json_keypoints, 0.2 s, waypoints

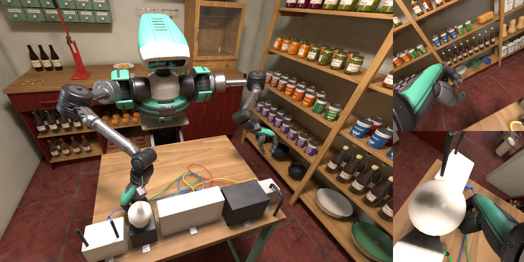R 590 -177 44, 13 33 -93, -7 -94 -34, 5, tips 13 38 123, 23 59 126, 6 57 126, -10 43 56, -22 41 51. L 482 409 108, 31 16 -94, -6 -98 -19, 23, tips 15 -27 125, 24 -66 126, 6 -66 125, -10 -40 66, -21 -39 59. Base. Camera 980 -132 658, -77 28 -58, 30 95 5
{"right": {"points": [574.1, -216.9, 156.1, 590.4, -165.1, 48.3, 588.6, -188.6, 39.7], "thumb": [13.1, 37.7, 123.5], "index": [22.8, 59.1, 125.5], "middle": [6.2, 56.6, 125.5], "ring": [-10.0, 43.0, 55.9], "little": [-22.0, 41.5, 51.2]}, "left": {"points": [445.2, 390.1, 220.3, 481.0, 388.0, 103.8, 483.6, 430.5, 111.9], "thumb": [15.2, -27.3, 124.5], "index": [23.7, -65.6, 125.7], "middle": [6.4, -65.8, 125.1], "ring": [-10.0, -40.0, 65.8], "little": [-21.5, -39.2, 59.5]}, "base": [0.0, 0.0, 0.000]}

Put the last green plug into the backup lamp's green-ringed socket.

{"right": {"points": [570.3, -217.0, 156.0, 586.4, -167.6, 47.4, 585.0, -186.3, 40.5], "thumb": [19.1, 67.7, 109.5], "index": [20.8, 41.1, 118.5], "middle": [5.2, 40.6, 116.5], "ring": [-10.1, 43.2, 55.6], "little": [-21.6, 41.5, 51.2]}, "left": {"points": [445.3, 390.2, 220.2, 481.2, 388.2, 103.6, 483.8, 430.6, 111.7], "thumb": [15.4, -27.0, 124.2], "index": [23.6, -65.9, 126.0], "middle": [6.0, -65.8, 125.2], "little": [-20.8, -39.3, 59.0]}, "base": [0.4, 0.0, 0.000]}
